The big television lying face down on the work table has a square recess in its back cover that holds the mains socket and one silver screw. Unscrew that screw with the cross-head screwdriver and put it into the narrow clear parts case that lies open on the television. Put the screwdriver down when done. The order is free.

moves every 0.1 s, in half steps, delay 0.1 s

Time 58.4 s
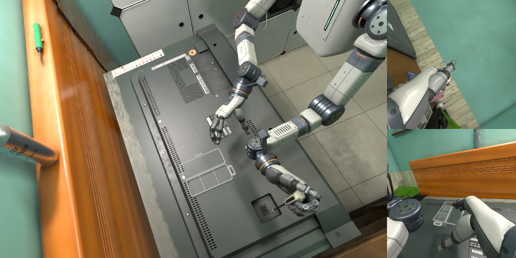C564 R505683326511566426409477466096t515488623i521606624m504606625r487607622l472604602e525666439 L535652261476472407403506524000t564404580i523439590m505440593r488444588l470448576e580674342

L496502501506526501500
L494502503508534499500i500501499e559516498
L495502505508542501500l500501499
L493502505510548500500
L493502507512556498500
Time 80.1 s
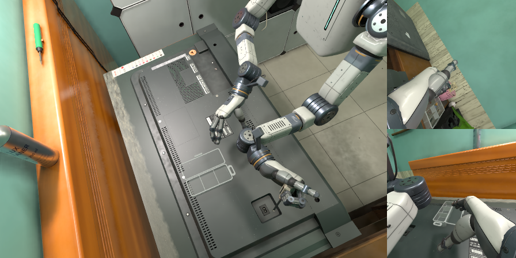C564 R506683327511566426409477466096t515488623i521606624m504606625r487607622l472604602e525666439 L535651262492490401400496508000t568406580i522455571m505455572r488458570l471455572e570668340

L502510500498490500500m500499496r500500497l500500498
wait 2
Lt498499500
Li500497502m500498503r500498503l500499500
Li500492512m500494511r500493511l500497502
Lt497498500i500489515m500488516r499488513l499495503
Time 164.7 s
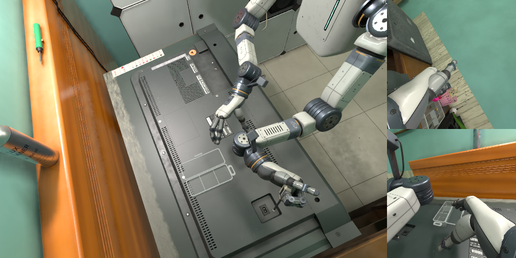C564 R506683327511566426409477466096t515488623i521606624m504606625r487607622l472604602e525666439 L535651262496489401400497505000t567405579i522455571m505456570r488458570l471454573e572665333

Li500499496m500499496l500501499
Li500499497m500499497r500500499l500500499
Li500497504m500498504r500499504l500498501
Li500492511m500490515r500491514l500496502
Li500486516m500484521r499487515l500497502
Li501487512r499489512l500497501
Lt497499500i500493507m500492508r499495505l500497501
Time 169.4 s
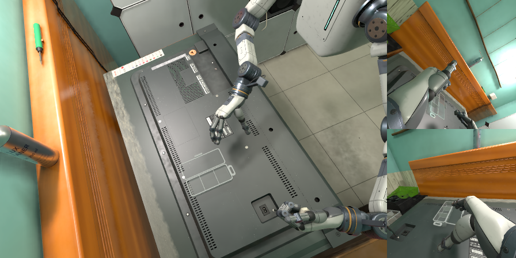C564 R506683327511566426409477466096t515488623i521606624m504606625r487607622l472604602e525666439 L532649274434489575575497566000t566405580i522450574m505449576r488453575l471448577e614654313

Li500500499m500500499r500500499
Lr500500499
Li500500498m500500498r500500498
Li500500498m500500498r500501498l500501498
Lr500501498
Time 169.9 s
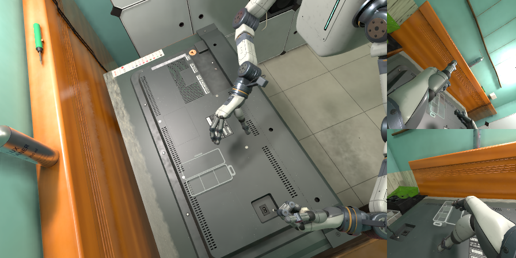C564 R506683327511566426409477466096t515488623i521606624m504606625r487607622l472604602e525666439 L532649274434489575575497566000t566405580i523449574m505449575r488452576l471448577e614653313

Li500501497m500501497r500501497
hold
hold
L500510500502486498500m500501497r500501497
L498510498500470498500
L496512499500456498500e562528544
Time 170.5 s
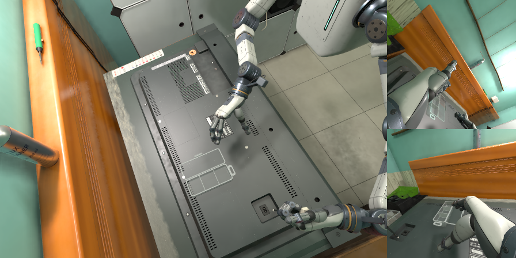C564 R506683327511566426409477466096t515488623i521606624m504606625r487607622l472604602e525666439 L532649274427489567568497573000t566405580i522450573m505450574r488454575l471448576e619656316

L493512497500444498500e562532554
L497514494500440498500r500501497e553532558
L499514492500438500500
L499512492500438500500i500500497m500500497
L499510494500442502500i500500497m500500497r500500496
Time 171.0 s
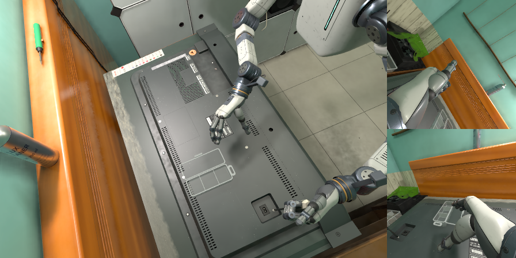C564 R506683327511566426409477466096t515488623i521606624m504606625r487607622l472604602e525666439 L529649271402490520520496598000t566405579i522451572m505451574r488456575l471449576e634659326

L501508494498444502500l500501499e516474487
L501510494498442502500i500500497m500500497e486512500
L503510491498428502500r500500496l500501499e445570534
L502512487498412500500i500500497m500500497e398604554
L500512488498406500500l500501499e358600561
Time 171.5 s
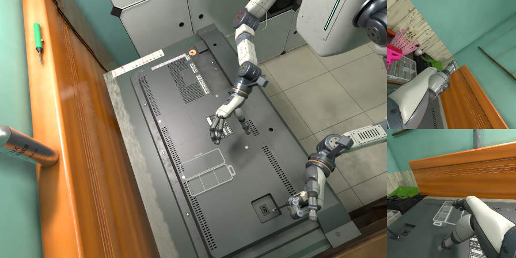C564 R506683327511566426409477466096t515488623i521606624m504606625r487607622l472604602e525666439 L530649266409489460460496591000t566405579i522451572m505452573r488457574l471450575e625666329

L500512490498406500500m500500497e337574556
L501510494498410500500i500500497r500499496l500501499e338538546
L501510494498414502500e343506533
L503508495496422503500m500500497l500501499e363482520
L506508497496430501500r500500496e382466508
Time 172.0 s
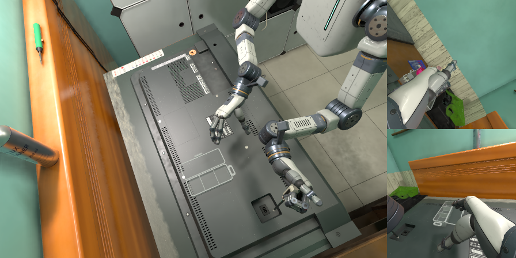C564 R506683327511566426409477466096t515488623i521606624m504606625r487607622l472604602e525666439 L533650262465490407407495535000t567405579i522452572m505452573r488457573l471451574e585674338

L506508497498444500500i500500497l500501499
L504508497498458500500
L504508499498474500500m500500497r500500496
Ll500501499
hold
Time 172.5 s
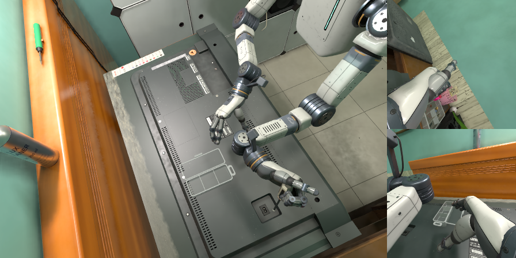C564 R506683327511566426409477466096t515488623i521606624m504606625r487607622l472604602e525666439 L535650262496490401400496505000t567405579i522452572m505452573r488458573l471452574e570667338

hold
Lm500500498r500499497
Li500498504m500499505r500496503l500499500
Li500494511m500494513r500491510l500498501
Li500492512m500489515r500489513l500498502
Li501494509m500490512r499492510l500498501
L502508498t497499500i500495506m500494508r500494506l500498501
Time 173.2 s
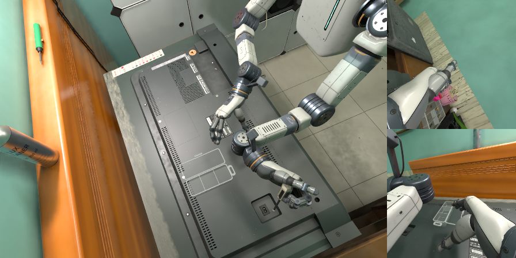C564 R506683327511566426409477466096t515488623i521606624m504606625r487607622l472604602e525666439 L535650262496490401400495504000t566405579i522446583m505445587r488449584l471450576e569666338

Lm500497504r500497502
Lt497499500i500498502l499499500
Lt498499501
Lt498498501
hold
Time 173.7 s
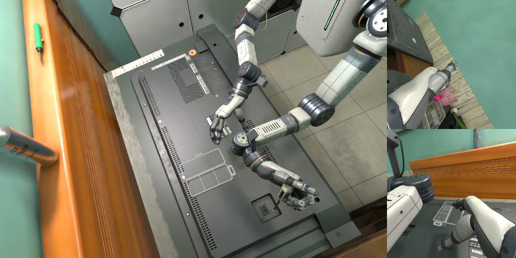C564 R506683327511566426409477466096t515488623i521606624m504606625r487607622l472604602e525666439 L535651262497490401400495504000t565405580i522442588m505440593r488445588l470448577e569666338

L500506498498502498500
L500508500498512498500t498499500
L500510500500522500500t494497499l501501498
L498510500500532500500
L498510498500540500500t496498499
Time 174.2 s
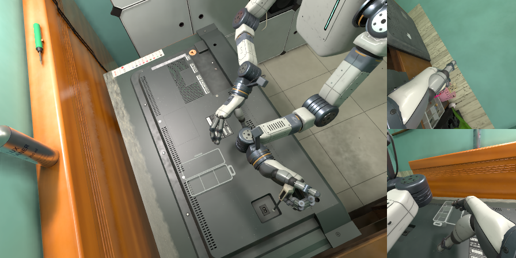C564 R506683327511566426409477466096t515488623i521606624m504606625r487607622l472604602e525666439 L534650262485490402401495515000t563403580i522442588m505440593r488445588l471448577e573669339

L498510500500546498500t500501500e583530496
L496510503500552498500t502501500l499502498e596524492
L497510505500558500500t502501500l499502498e605514488
L497508505500562500500t501501500e615502482
L497508505502568500500e623486475
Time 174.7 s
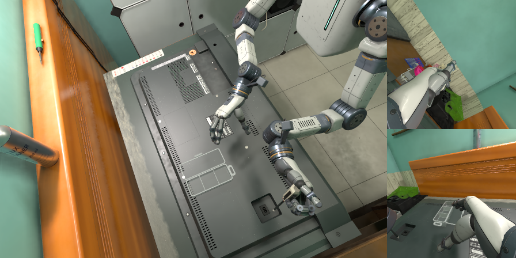C564 R506683327511566426409477466096t515488623i521606624m504606625r487607622l472604602e525666439 L531650263438490422422497563000t565405579i522442588m505440593r488445588l470448576e601675336

L497508507502570502500l500502497e628468468
L499508508502572502500e623450462
L500508510504576501500e614436464
L500508510506574501500e591434472
L500506510504574499500e562448483
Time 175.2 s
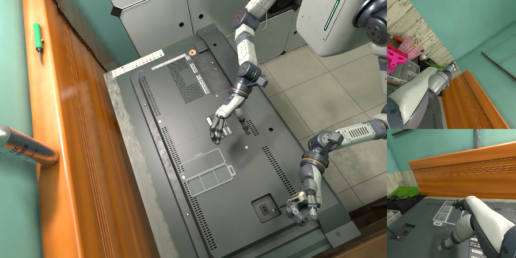C564 R506683327511566426409477466096t515488623i521606624m504606625r487607622l472604602e525666439 L529650267403489477477497597000t566406579i522442588m505440593r488445588l470449576e631662327

L502506510504574499500l500501498
L506508509506570497500t498499501l500501498
L507510507506566497500
L507508507506562499500l500502498
L507508507506560499500t498498500
